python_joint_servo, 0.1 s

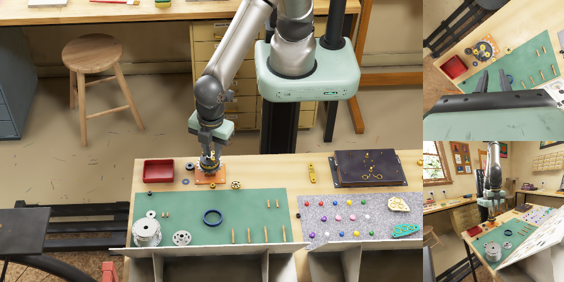R joints 15 30 -21 102 12 51 -13, 469 -266 144, -4 0 -100, 47 88 -2, 23. Torso joints 532. Base. Camera 1534 -255 1266, -70 -1 -71, 2 100 -3
arm.servo_j([0.260, 0.528, -0.372, 1.786, 0.208, 0.899, -0.233])
arm.gripper.move(0.023)
torso.move(0.532)
base.move(0.000, 0.000, 0.000)

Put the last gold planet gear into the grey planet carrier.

arm.servo_j([0.318, 0.630, -0.283, 1.764, 0.175, 0.829, -0.476])
